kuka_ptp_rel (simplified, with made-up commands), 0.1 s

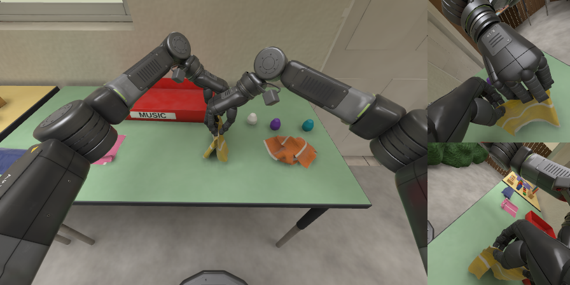R joints 93 28 -77 81 112 -69 -40, 518 -15 151, -5 7 -100, -1 100 7, 0, tips 14 41 123, 20 56 125, 4 55 125, -13 52 122, -27 52 109. L joints 93 8 -68 43 107 -79 -55, 615 -14 151, -5 -8 -100, -2 100 -8, 0, tips 16 -41 123, 20 -57 126, 4 -55 125, -13 -51 122, -28 -53 110. Torso joints 207. Base. Head 0 40. Camera 142 0 512, 68 0 -74, 0 -100 0

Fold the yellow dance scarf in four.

R: PTP_REL {A1 0.99, A2 0.18, A3 -0.17, A4 -0.17, A5 0.81, A6 -0.46, A7 0.06}
L: PTP_REL {A1 0.78, A2 -0.52, A3 0.22, A4 -0.82, A5 0.09, A6 -0.58, A7 0.14}
L: GRIP(0.3)
